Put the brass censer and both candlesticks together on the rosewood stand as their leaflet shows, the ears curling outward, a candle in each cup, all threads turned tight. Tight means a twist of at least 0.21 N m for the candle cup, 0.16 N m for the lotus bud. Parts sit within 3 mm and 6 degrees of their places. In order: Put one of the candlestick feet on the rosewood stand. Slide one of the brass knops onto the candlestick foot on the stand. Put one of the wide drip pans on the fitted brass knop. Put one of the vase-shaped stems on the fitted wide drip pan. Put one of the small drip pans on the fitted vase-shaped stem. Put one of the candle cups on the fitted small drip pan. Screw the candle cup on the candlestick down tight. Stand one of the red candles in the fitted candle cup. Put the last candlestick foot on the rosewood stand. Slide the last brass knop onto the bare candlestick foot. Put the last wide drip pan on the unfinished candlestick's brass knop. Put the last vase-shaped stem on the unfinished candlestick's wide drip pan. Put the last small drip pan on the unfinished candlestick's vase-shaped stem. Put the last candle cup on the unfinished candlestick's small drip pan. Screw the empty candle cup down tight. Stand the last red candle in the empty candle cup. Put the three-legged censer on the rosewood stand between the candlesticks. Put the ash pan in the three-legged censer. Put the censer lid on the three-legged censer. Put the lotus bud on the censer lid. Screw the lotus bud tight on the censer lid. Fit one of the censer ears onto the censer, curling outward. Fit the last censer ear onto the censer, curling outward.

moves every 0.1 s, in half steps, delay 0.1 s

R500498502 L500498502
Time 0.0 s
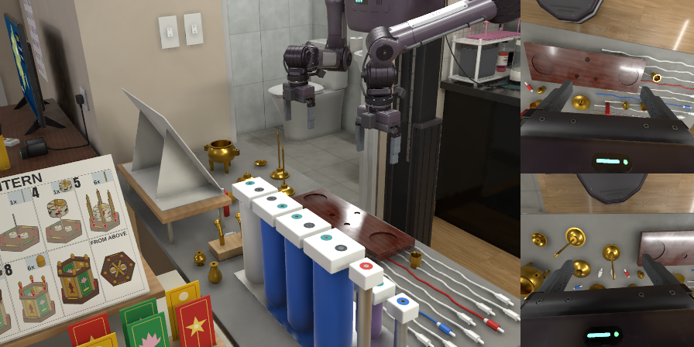C523 R528626646500600500555500417110e571590724 L573625562500600500555500417110e640528553

hold
R496496496498494504500
R487488487497486510500 L500498504
R478480476493478517500
R471474466492470523500
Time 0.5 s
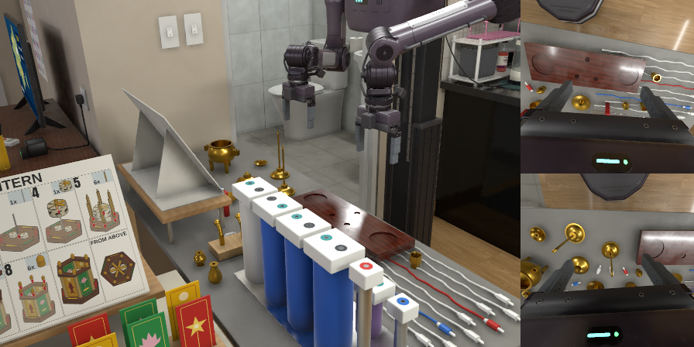C523 R527625644496600499559501419110e569590724 L573625562500600500555500417110e640528553

R467468459492462529500
R464464453493452535500
R466458447493444539500
R468456446497438542500
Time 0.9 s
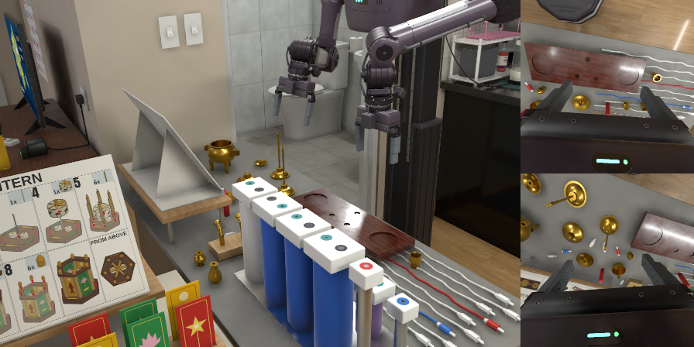C523 R519619635477597489579512439110e557589725 L573625562500600500555500417110e640528553

R472458448500434544500
R476462454504430546500
R481470463510426545500
R480482478518426545500
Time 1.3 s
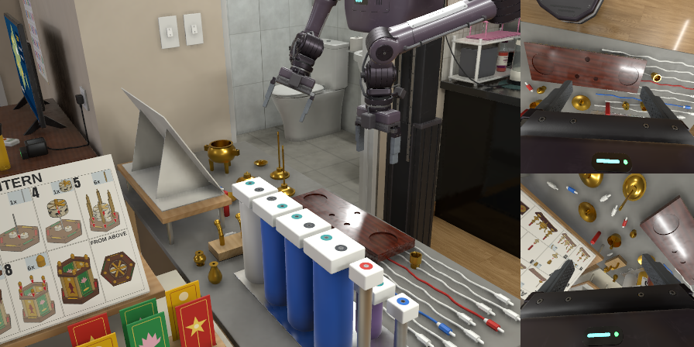C523 R513610623455585472589542483110e537582726 L573625562500600500555500417110e640528553

R479494494524426544500
R475506512529428542500
R469518533535434537500
R460528555539438533500e443420535
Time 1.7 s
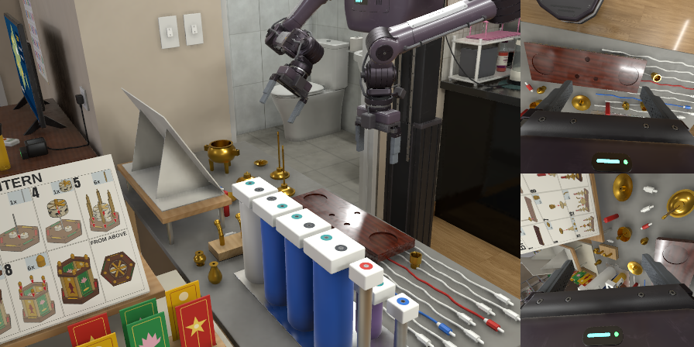C523 R508609620448574458564566539110e516568730 L573625562500600500555500417110e640528553

R452532574542444527500e449416538
R445532593546452522500e459418539
R442532607547460516500e471422540
R441528617547466510500e481426542
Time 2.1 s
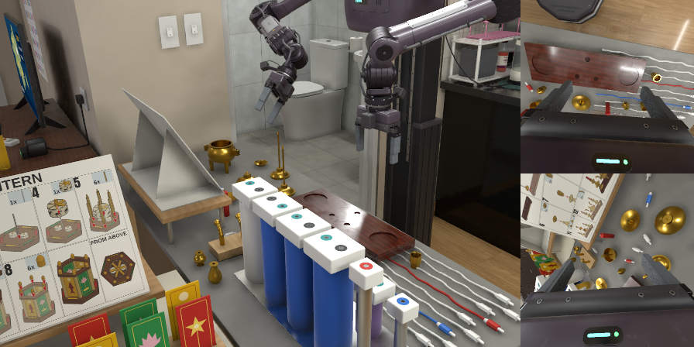C523 R498615635449576460523557579110e505549739 L573625562500600500555500417110e640528553

R444520621545474506500e487430541
R452516622540480503500e495438539
R459510618536484499500e501444538
R469506609532488495500e507456536
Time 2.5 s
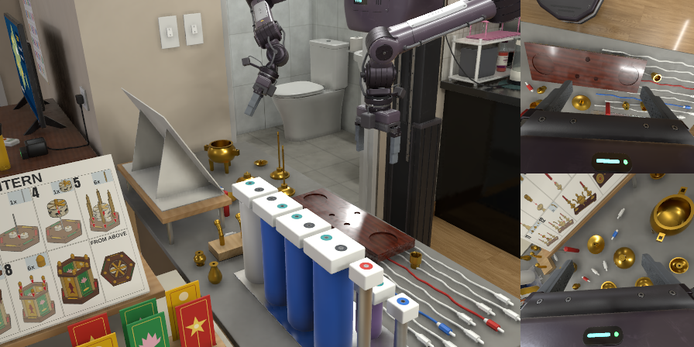C523 R485620661451584476501528596110e502533749 L572625562500600500555500417110e640528553

R478502596528492494500e508466527
R487502583524496494500e506474522
R491500569518498495500e505476518
R496500550514498495500
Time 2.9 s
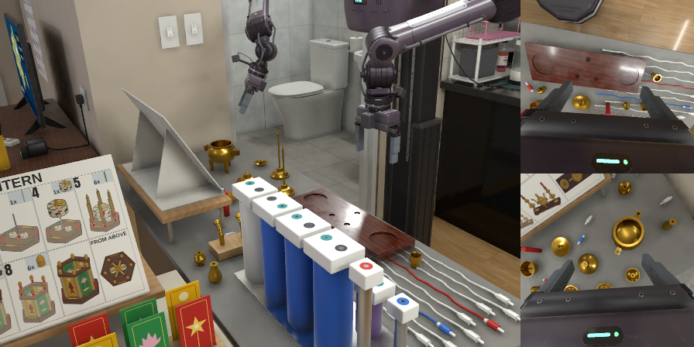C523 R479622682456589491495507600110e504525757 L572625562500600500555500417110e640528553

R499498532508498497500
R501498516504500500500
hold
hold
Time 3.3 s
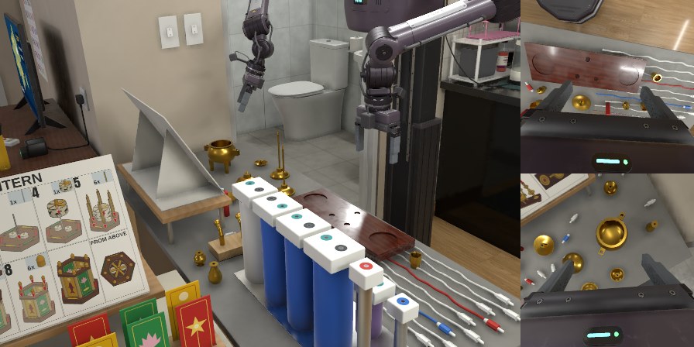C523 R479622690458591497494500600110e506523760 L572625562500600500555500417110e640528553

hold
hold
hold
R502498504
hold
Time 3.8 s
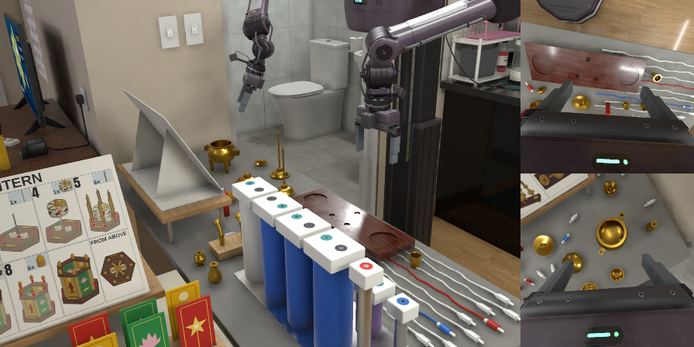C523 R479622690458591497494500600110e505523760 L572625562500600500555500417110e640528553

hold
hold
R502502500 L502502500
R502516500e496514494 L502514500e496518500
R502532502e496530494 L502532502e496534500
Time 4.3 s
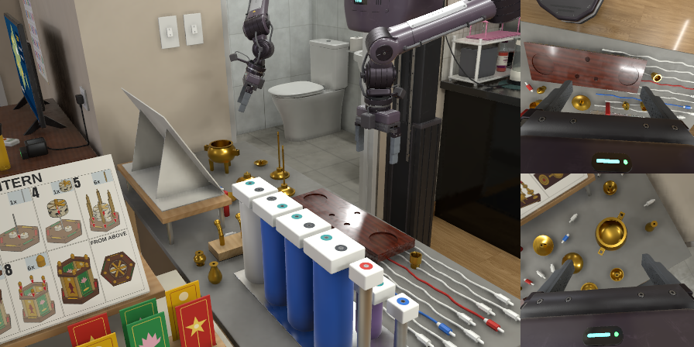C523 R479622690458591497494500600110e505523760 L572625562500600500555500417110e640528553

R502542502e498542496 L502544502e494544500
R502544502e498542496 L502546502e494542500
R502540502e498540496 L502540502e496540500
R502528502e498536498 L502526502e498536498
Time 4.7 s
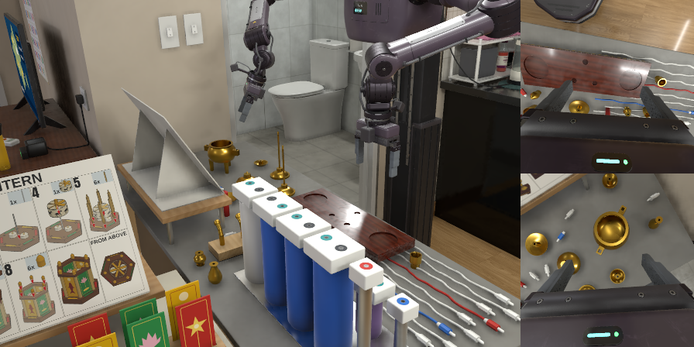C523 R479632690458591497494500600110e505531759 L573635562500600500555500417110e640536553

Re498522498 L502510502e498520500
hold
hold
R502502502
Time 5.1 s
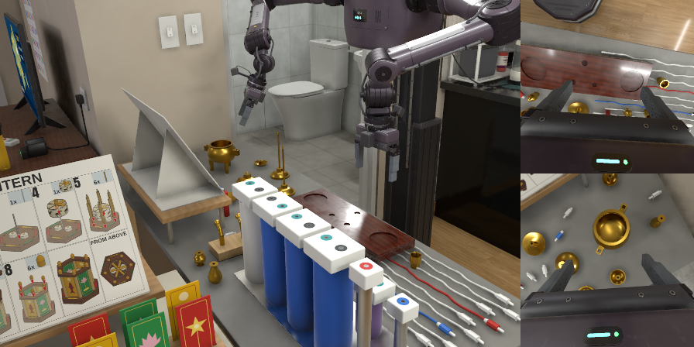C523 R479634690458590497494500600110e505535760 L572637562500600500555500417110e641541553

hold
L498500504500500500460
L487498519500504500460
L471494538500508500460
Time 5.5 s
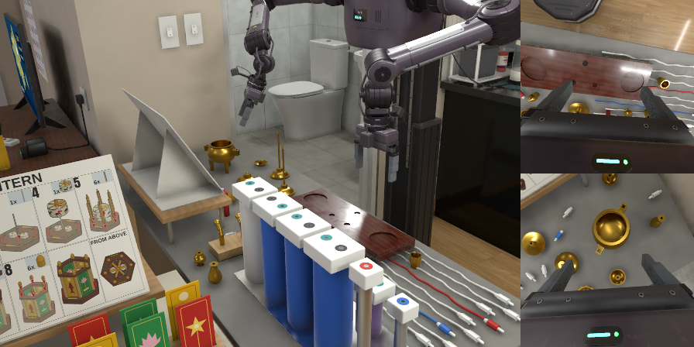C523 R479634690458591497494500600110e505535760 L572638563500600500555500417110e640541553

L453492562498512500500
L440490577498516500460
L432490584500518500460e404502506
L433490586500518500466e394480508
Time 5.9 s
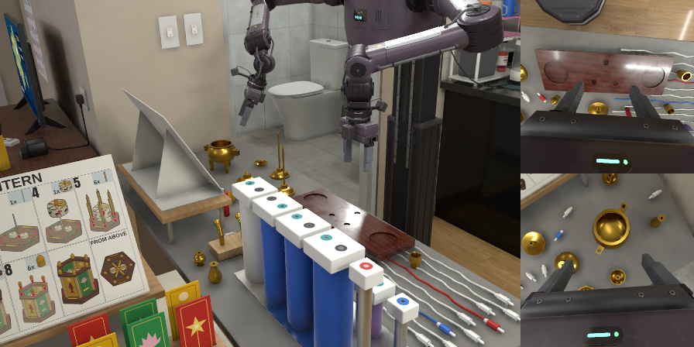C523 R479634690458591497494500600110e505535760 L560636576500600500546500411067e629544553

L432488584500516500500e391474517
L434488584500516500500e396482526
L436490583500518500500e403494536
L436490583500518500500e403490544
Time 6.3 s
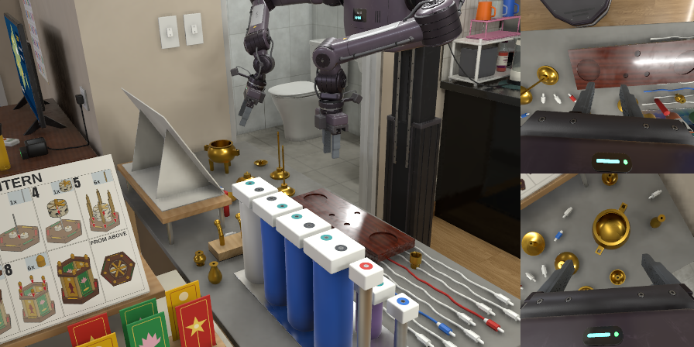C523 R479634690458591497494500600110e505535760 L545634595500600499534499406040e606540557

L434490584500518500500e408484550
L434488584500518502500e410488559
L434488584500516502500e419496565
L436490581502516500500e423488570
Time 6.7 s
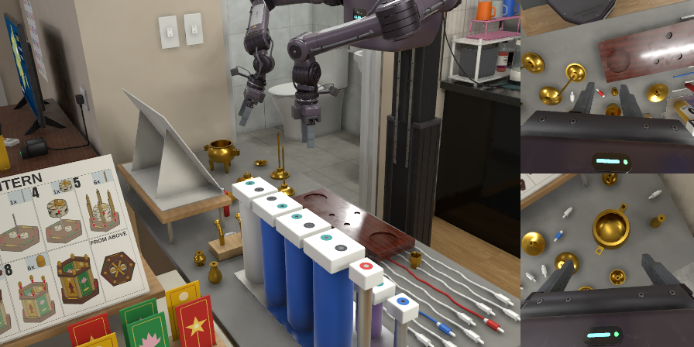C523 R479634690458591497494500600110e505535760 L530632613500600499521499402040e585537568

L440490577502516500500e430480574
L445492569500516502500e440486573
L458504556500512502500
L471516538500508502500
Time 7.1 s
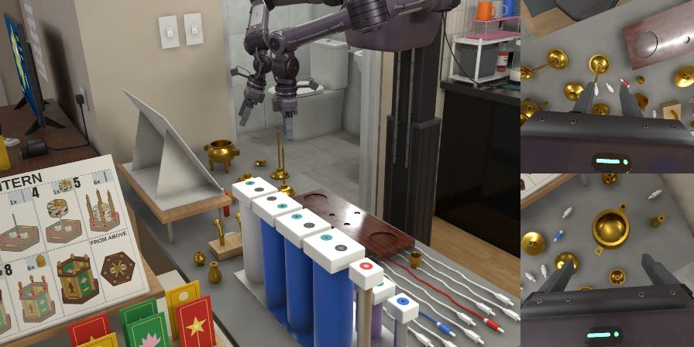C523 R479635691458591497494500600110e505535760 L516631630500600500509500400040e570534583

L486526521
L495530508500502500500
L500520502
hold
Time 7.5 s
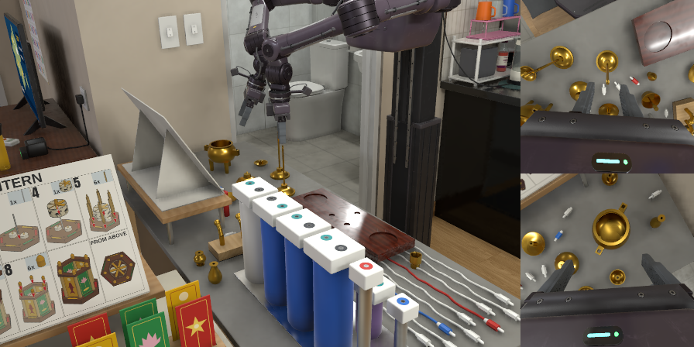C523 R479634690458591497494500600110e505535760 L513636634500600500506500400040e565538591

hold
L504498500
hold
L504498498
L506498498
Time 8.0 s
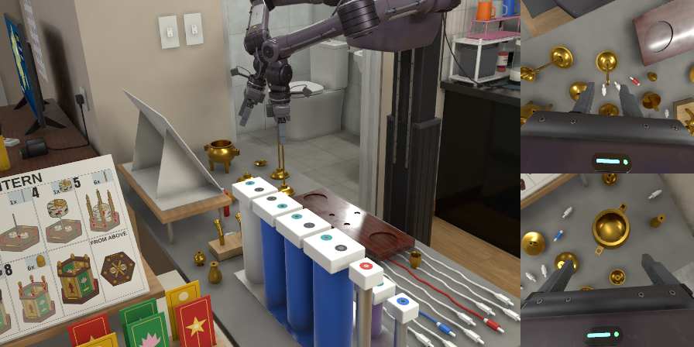C523 R479634691458591497494500600110e505535760 L513637634500600500506500400040e565538591

hold
L506498500
hold
hold
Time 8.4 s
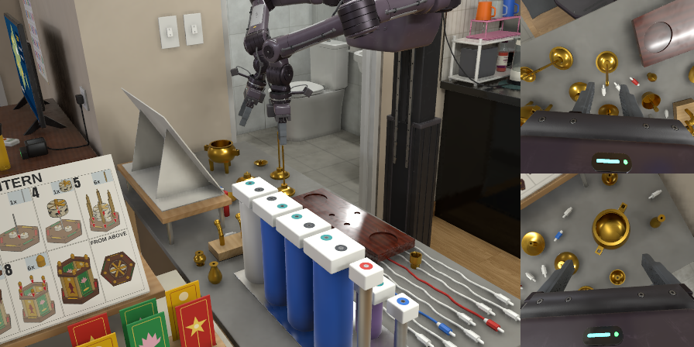C523 R479635691458591497494500600110e505535760 L513637634500600500506500400040e566538590

L502512498
L504528500
L504546500
L502554500
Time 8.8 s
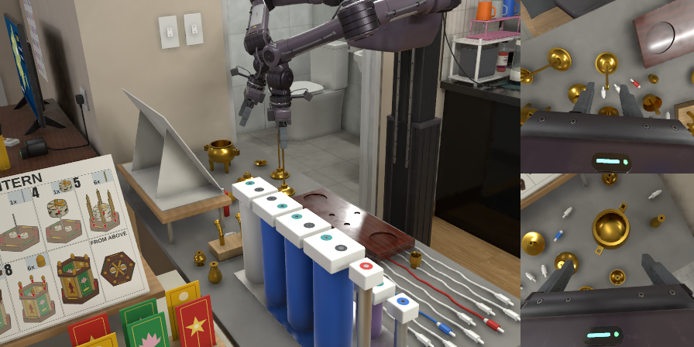C523 R479635691458591497494500600110e505535760 L513641634500600500506500400040e566540591

L504546500
L504532500500500502460
L504518500
L504508500
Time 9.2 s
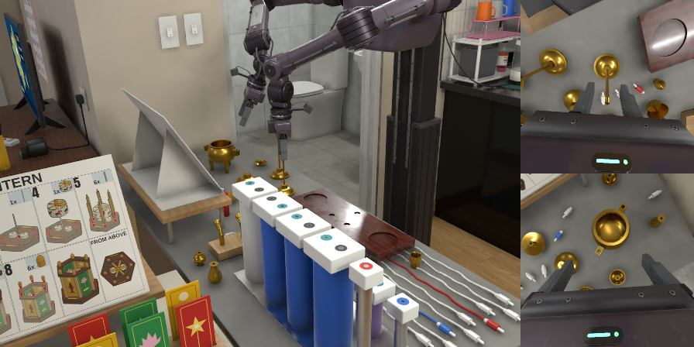C523 R479635691458591497494500600110e505535760 L513650634500600500506500400040e566546594

hold
hold
hold
hold
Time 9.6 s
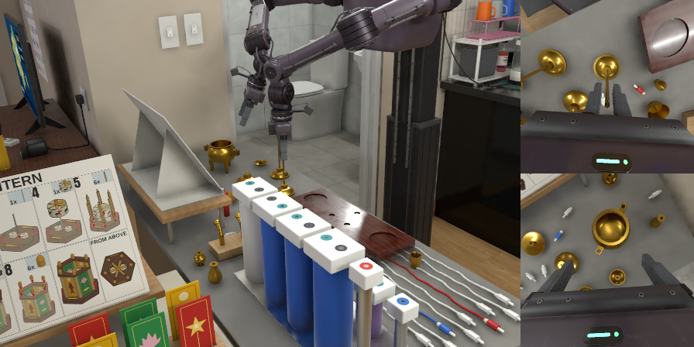C523 R479635691458591497494500600110e505535760 L513651634500600500506500400010e566547594

hold
hold
R515512489 L504478500e496484500
R530526476 L506456498500500500500e497472490
R545540460 L513442487e506468473
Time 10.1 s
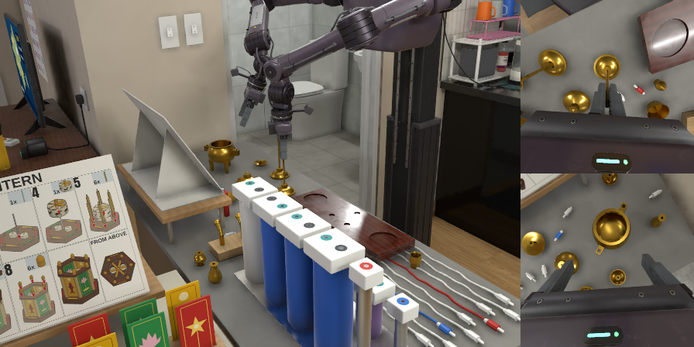C523 R480636690458591497494500600110e505536759 L514650634500600500506500400006e566546593

R556548453 L526442478e515470461
R549540460 L539454467e522474454
R536528473 L551468458e532480447
R519512486 L564476445e543480438
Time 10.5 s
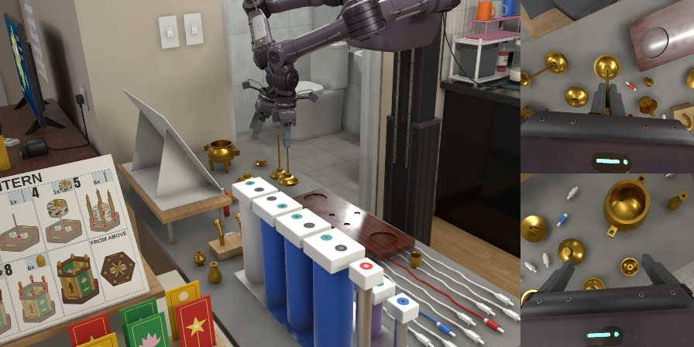C523 R489645681458591497494500600110e500543746 L518639629500600500506500400006e569539585

L573478438
L577478436
L573478438
L558482451
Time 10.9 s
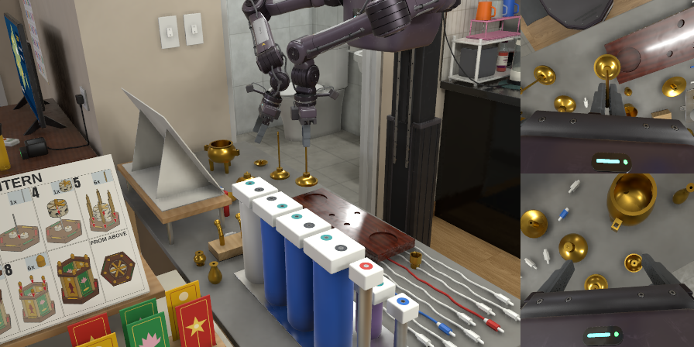C523 R491647679458591497494500600110e499544744 L533635616499600500506500400006e582535570

L539488467
L519492484
hold
R502500502
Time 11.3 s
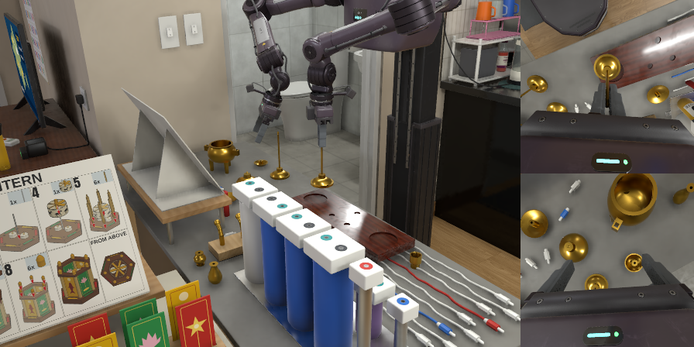C523 R492647679458591497494500600110e499544744 L542632608500600500506500400006e591533563

L502496502
hold
hold
hold
